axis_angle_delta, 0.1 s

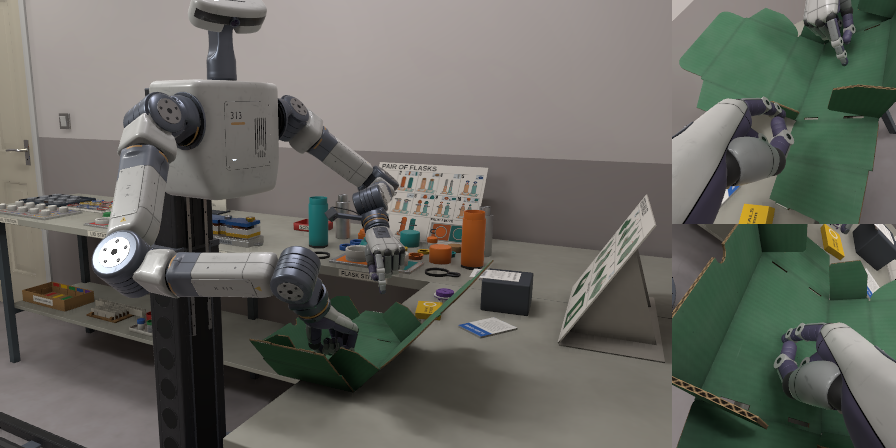R 511 -245 815, 0 -5 -100, 7 100 -5, 0, tips 33 78 95, 29 110 122, 6 40 64, -10 38 59, -22 37 54. L 462 49 881, 15 -14 -98, -70 69 -20, 0, tips 33 -78 94, 29 -110 121, 6 -40 64, -10 -38 59, -22 -37 55. Base. Camera 1060 -1052 1280, -53 82 -20, 84 55 0

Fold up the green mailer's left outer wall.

right position: -0.1 -0.4 -1.1; rotation: -1.00 0.05 -0.08 3.1; thumb: 0.0 0.0 0.0; index: -0.4 -1.3 0.3; middle: 0.0 0.0 0.0; ring: 0.0 -0.1 0.1; little: 0.0 0.0 0.0
left position: -4.9 1.2 -1.8; rotation: -0.70 -0.68 0.22 6.7; thumb: 0.0 0.0 0.1; index: 0.0 -0.1 0.0; middle: 0.0 0.0 0.0; ring: 0.0 0.0 0.0; little: 0.0 0.0 0.0
